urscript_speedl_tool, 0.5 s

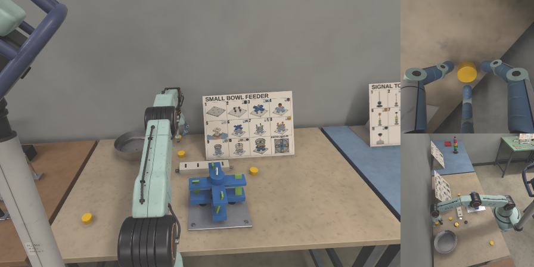R -152 694 1057, -1 99 11, -7 -11 99, 51, tips 0 -34 146, 29 17 146, -29 17 146. Base. Camera 718, -3 54 84, 100 5 0

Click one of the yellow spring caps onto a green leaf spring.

speedl(in_tool([0.000, -0.001, 0.003, 0.00, 0.00, 0.00]), a=5)
rq_move(177)
set_thumb([0.000, 0.010, 0.000])
set_index([-0.006, -0.004, 0.000])
set_middle([0.008, -0.004, 0.000])
set_base([0.000, 0.000, 0.000])
